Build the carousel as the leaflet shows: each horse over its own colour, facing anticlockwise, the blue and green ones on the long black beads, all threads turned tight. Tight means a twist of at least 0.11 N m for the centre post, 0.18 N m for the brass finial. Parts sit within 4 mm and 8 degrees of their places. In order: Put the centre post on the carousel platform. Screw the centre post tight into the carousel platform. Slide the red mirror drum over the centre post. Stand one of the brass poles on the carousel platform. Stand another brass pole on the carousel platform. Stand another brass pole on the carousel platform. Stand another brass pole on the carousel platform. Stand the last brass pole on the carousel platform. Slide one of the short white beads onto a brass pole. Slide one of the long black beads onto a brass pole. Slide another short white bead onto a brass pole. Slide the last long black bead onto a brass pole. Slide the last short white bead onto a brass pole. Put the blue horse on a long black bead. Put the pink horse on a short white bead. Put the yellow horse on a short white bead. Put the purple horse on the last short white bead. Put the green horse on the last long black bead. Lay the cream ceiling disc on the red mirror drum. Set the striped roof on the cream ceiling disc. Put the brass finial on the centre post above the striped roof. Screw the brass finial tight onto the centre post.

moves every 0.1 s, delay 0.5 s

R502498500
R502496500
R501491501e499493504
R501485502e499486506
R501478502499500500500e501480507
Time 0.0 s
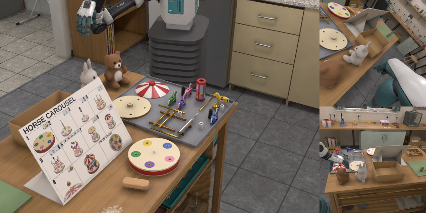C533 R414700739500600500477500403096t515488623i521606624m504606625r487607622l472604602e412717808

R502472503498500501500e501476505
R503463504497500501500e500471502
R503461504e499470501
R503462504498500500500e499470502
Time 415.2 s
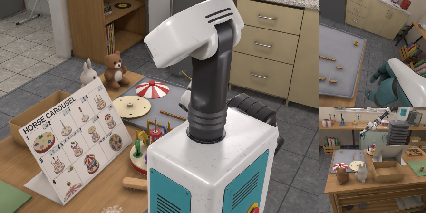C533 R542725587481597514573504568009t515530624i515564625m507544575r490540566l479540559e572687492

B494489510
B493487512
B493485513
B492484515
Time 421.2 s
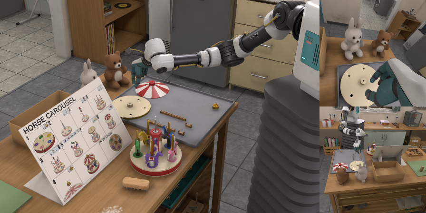C533 R472725650480597488464504593009t515530624i515564625m507544575r490540566l479540559e572687643

hold
B500499501
hold
hold
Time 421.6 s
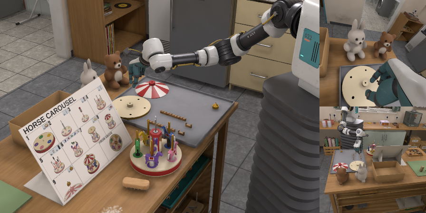C533 R469725651480597487461504592009t515530624i515564625m507544575r490540566l479540559e569687646

hold
hold
hold
R500507504501497500500t500489500i500511500
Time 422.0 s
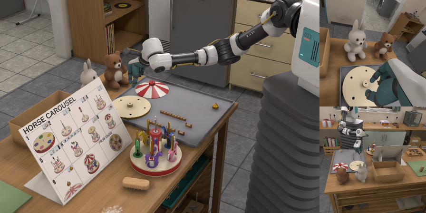C533 R469725650480597487461504592009t515530624i515564625m507544575r490540566l479540559e569687647

R498516509501493500500t500488500i500512500
R496527515502488500500
R495532519502486500500
R495535521503485501500
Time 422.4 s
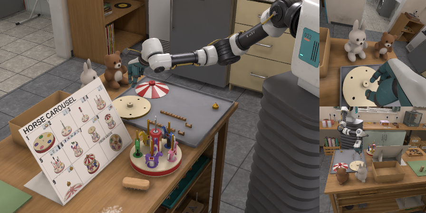C533 R469725650480597487461504592009t515530624i515564625m507544575r490540566l479540559e569687647

R495535520502486501500
R496530515502488501500
R498523509501492500500
R500512503
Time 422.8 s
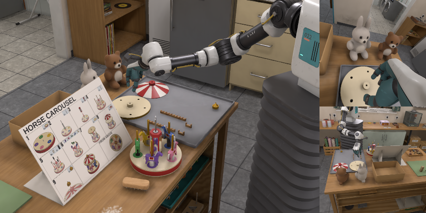C533 R467733655482597487450503587026t515519624i515575625m507544575r490540566l479540559e570687648

R500503500501499501500
hold
hold
R501507499
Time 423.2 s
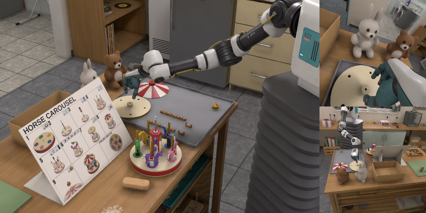C533 R465747662484598486436501577027t515518624i515576625m507544575r490540566l479540559e570688647

R501516499
R501519499
R501516499500500500500
R501511499
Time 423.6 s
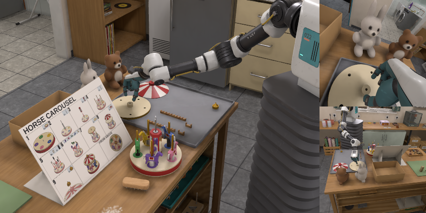C533 R465749663484598487434500575027t515518624i515576625m507544575r490540566l479540559e570689645

R501507499
hold
hold
hold
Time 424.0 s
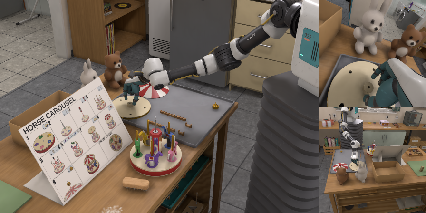C533 R465755663484598486434500575027t515518624i515576625m507544575r490540566l479540559e569690642

hold
hold
Rt501506500i500495500
hold
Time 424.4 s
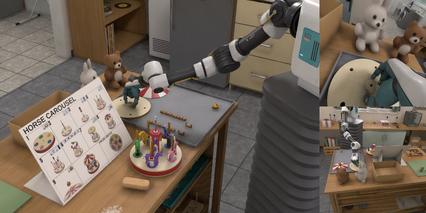C533 R465758663484598486434500575027t515518624i515576625m507544575r490540566l479540559e567691639

Rt500506500i500495500
Rt500504500i500495500
Rt500504500i500495500
Rt500504500i500495500
Rt500504500i500495500
Rt500504499i500495499m500500499
Rt501512496i502487496m500500497r500500498l500500498
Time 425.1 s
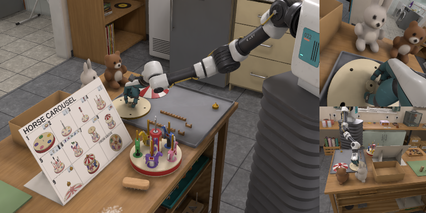C533 R465758663484598486434500576018t515524624i515570625m507544575r490540566l479540559e567691639

Rt502520494i503480493r500500497
R502495499t502522492i504479492m500500497l501500497
R501488499t502523493i503479493m500500497r500500497
R501480499m500500497r500500497l501501498
R501473498m500500497l500500498
R506469490500498500500i504478492m500500497r500500497l500500498
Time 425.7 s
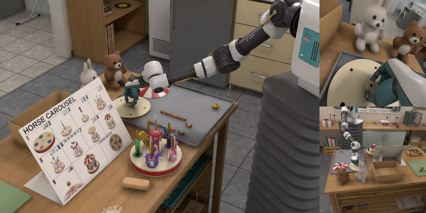C533 R465758663484598486434500576013t515527624i515565625m507544573r490540566l479540559e567691639

R512465476500495500500
R518464464500493500500m500500497r500501497l500501498
R520463458500492500500
R521462456500491499500m500500497r500501498l500501498
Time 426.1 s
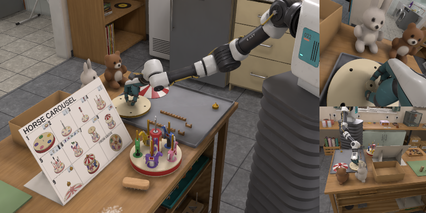C533 R465755663484598486435500576012t515528624i515565625m507544570r490540562l479540556e569691641

R521463456500491499500
R521463455499491499500
R520463455499490500500m500501499r500501499l500501499
R520464455499490500500
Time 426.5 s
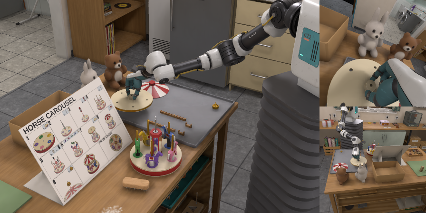C533 R469743655484598486431499572011t515528624i516565625m507544566r490540559l479540553e575688651

R521465455500490500500
R521465454500489499500r500502499
R520465453500489499500
R519467452500488500500
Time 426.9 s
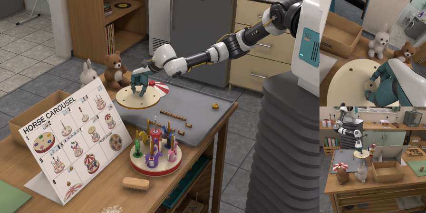C533 R477729638486598484423499564011t515528624i516565625m507544563r490541557l478541552e580684658

R519469450500487500500
R518472450500486500500
R516474450499485500500
R513480451499484500500
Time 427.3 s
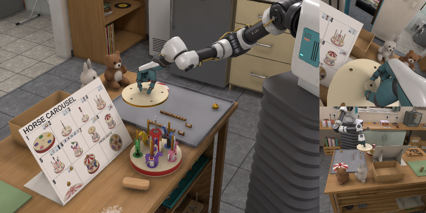C533 R485715621489598483415499552012t515528624i516565625m507545563r490542556l478542551e580684658

R509486453500483500500
R505493458500483500500
R501500464500483500500
R498506470500483500500
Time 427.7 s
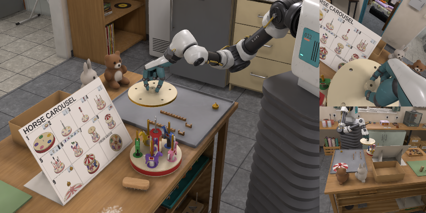C533 R493704602492598481407499537012t515528624i516565625m507545563r490543556l478542551e578695643

R496511474500483500500
R496513480500486500500
R497514487500490500500
R499511492
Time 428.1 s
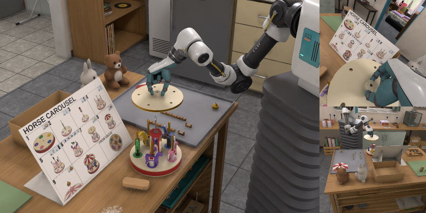C533 R497698582497598479401500513012t515528624i516565625m507545563r490543556l478542551e576705615

R500505496500498500500
hold
hold
hold
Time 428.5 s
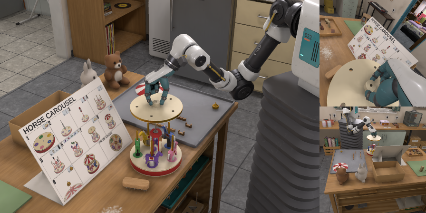C533 R495702574501598479400500493012t515528624i516565625m507545563r490543556l478542551e576705611

R501501500500501501500t504522493
R502505500500502502500
R502507500500502501500
R502508499
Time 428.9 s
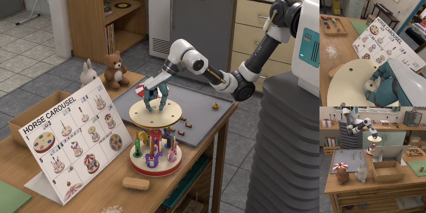C533 R495706572503598480401500488012t515528624i516565625m507545563r490543556l478542551e577706610

R501510499500501500500
R501514499
R501521500
R501526500
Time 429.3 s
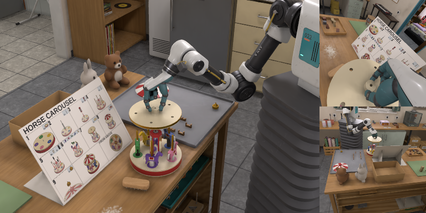C533 R495707572501598479401499489012t516528624i516565625m507545563r490543556l478542551e579706610

R501524499
R501518499
R501512499t501522493
R501508499
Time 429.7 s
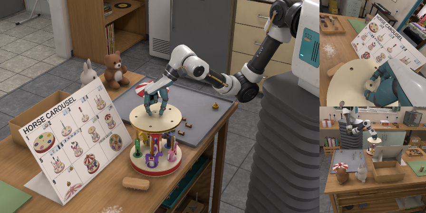C533 R495712572501598479400499491012t517528624i516565625m507545563r490543556l478542551e582708610

R502506499
R502505500
R501502500
hold
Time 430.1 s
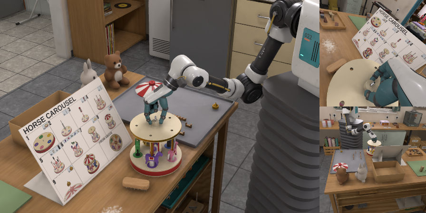C533 R495722572501598479400499491012t517528624i516565625m507545563r490543556l478542551e586709611

hold
hold
hold
hold
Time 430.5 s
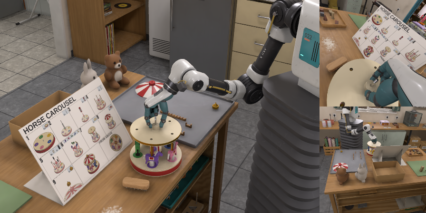C533 R495725572501598479400499491012t516528624i516565625m507545563r490543556l478542551e588710611

hold
R500498498
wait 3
R501499500t502516495i502483494
Rt501506499i501494499
Rt500499500i500501500
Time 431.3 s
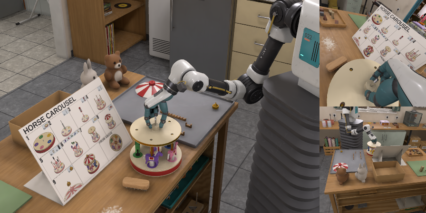C533 R495725572501598479400499491012t516528624i516565625m507545563r490543556l478542551e588710611

Rt500497500i501503500
R501499499t500495500i500505500
Rt500493500i500507500m500499505r500498504l500498503
Rt499495500i499505500m500498507l500499503
Rt499498500i499502500m500498507r500498507l501498506
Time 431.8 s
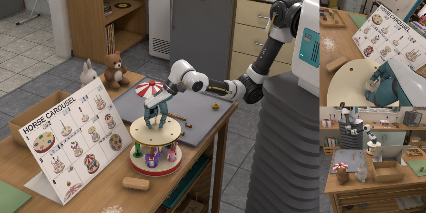C533 R495726572501598479400499491013t516528624i515565625m507545563r490543556l478542551e588710611

R501496500m499500506r500500504l501499502
R501488505501501500500m499500504r500500502l501498503
R500480512501502499500m500500503r500500502l501499503
R498484527502506497500m500500502
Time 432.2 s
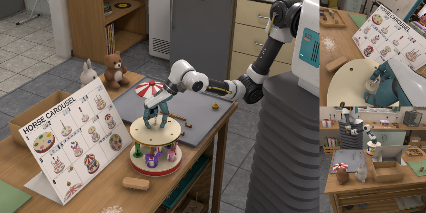C533 R495726572501598479400499491023t516521624i516573626m507544567r490542559l478541553e588710611

R497494542502511495500
R497502551503514494500r500500502l500500501
R497503553503514494500
R496504552503514494500
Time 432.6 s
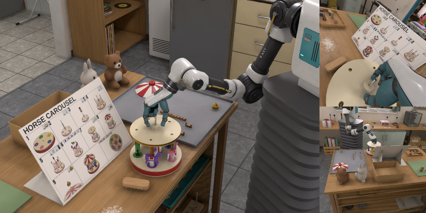C533 R495723573501598480400499492023t515521624i515573626m506543573r490541562l479539556e587709612

R496504552503514494500r500499501
R496504552504514494500
R496504552504514494500
R496504549503513494500
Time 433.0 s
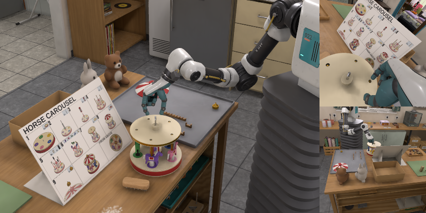C533 R493721590505598482400506506023t515521624i515573626m506543574r490541565l479539559e583705628

R497503545503512495500
R498502534502509496500
R499501522502506497500
R499500510
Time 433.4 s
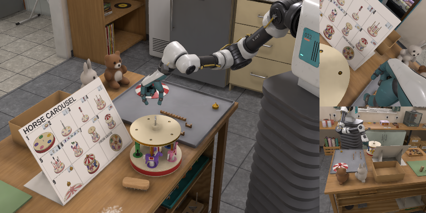C533 R492724611510598485404513526023t515521624i515573626m506543574r491540566l479539559e580693649

hold
hold
hold
hold
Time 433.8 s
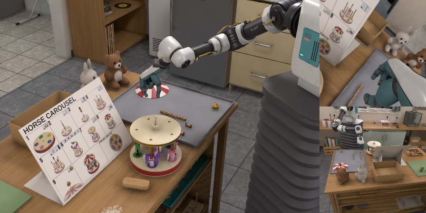C533 R491725628514598486410519540023t515521624i515573626m506543574r491540566l479539559e578678663

R498501510500503500500t500496500i500504500
R495504522501507500500
R493508536502511500500
R492510544502513501500
R492511551503514501500
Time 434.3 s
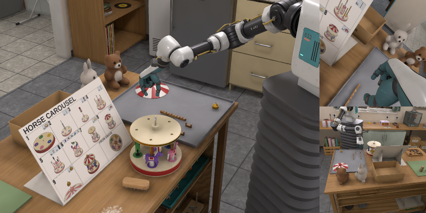C533 R490726630515598487411519541023t515521624i515573626m506543574r491540566l479539559e578677664

R494511553504514501500
R497511554504515502500
R499511554504514502500
R501510554505513502500
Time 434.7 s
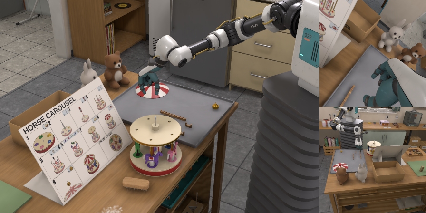C533 R489728637514598487415519549028t515517624i515577626m506543574r491540566l479539559e578673666

R503510555505513503500
R506510555505513503500
R508510554505513503500
R509509553505512503500
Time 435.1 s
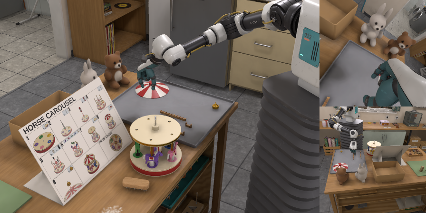C533 R485733659510599488426515565029t515517624i515577626m506543574r491540566l479539559e577667670

R509509549505511503500
R508510539505508503500
R507511526503506502500
R504506512502503501500
